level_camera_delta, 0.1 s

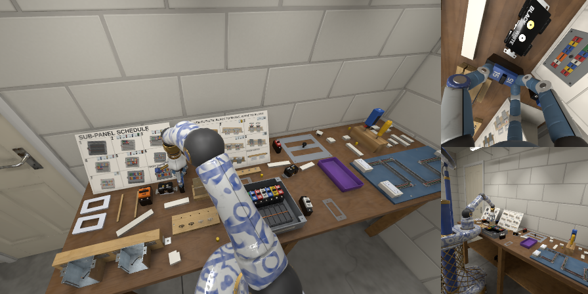R -201 677 530, 0 100 -1, -24 1 97, 27, tips 0 -48 149, 6 5 146, -6 5 146. Base. Camera 1624, 0 67 74, 100 0 0

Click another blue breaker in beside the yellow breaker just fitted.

R506465498501500500485t500528494i488482488m511482488
